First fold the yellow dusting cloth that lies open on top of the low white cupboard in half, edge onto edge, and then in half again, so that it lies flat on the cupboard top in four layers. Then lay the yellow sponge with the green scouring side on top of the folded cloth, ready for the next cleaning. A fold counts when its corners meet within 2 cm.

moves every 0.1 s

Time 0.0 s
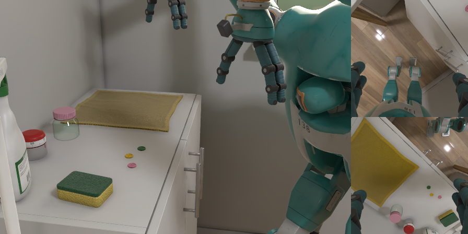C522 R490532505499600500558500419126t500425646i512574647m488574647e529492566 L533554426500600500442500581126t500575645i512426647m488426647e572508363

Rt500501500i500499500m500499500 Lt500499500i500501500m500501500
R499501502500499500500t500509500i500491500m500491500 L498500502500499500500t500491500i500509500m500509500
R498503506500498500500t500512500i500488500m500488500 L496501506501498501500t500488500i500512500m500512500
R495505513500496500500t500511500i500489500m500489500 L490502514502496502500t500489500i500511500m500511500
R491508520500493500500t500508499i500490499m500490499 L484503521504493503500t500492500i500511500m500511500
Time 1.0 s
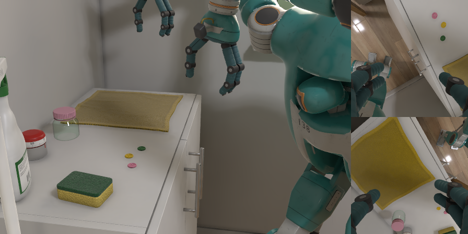C522 R481542527500600500578500437080t500447646i512544647m488544647e537495573 L515557450486598512424481562080t500553646i512456647m488456647e561510378

R483516538500486500500t500508500i500489500m500489500e507508508 L471506541507487507500t500492500i500511500m500511500
R484516538501486500500t500509500i500495500m500495500e505506506 L471506541507487507500t500491500i500505500m500505500
R484516538501487500500t500509500i500495500m500495500e504506505 L470506541507487507500t500491500i500505500m500505500
R484516538501487501500t500509500 L470505541507487507500t500491500
R484516538501486500500t500500499i500498500m500498500 L471506541507487507500t500495500i500501500m500501500
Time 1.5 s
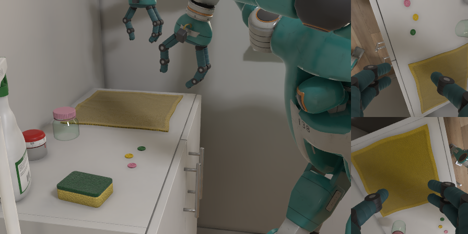C522 R472549545500600500590500456059t500459646i512535647m488535647e539499576 L500560470472594518415467541060t500541646i512464647m488464647e554512396

R484516538500486500500t500507499i500492499m500492499 L471506540507487507500t500493499i500508499m500508499
R484516537500487500500t500504500i500499500m500499500 L471506540507487507500t500496500i500501500m500501500
R485514535501488500500t500507499i500496499m500496499 L473505537506488506500t500493499i500506499m500506499
R487512529501489500500t500502500i500503500m500503500e494508502 L477504532505490506500t500499500i500498500m500498500
R491509521501492500500 L483503523504493505500
